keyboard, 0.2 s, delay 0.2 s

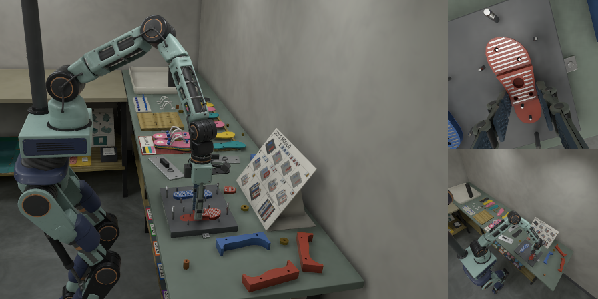R -30 770 1202, -1 100 0, 22 0 -98, 38. Base. Camera 1559, 3 41 91, 100 -8 0

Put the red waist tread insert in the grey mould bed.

> f5 x11
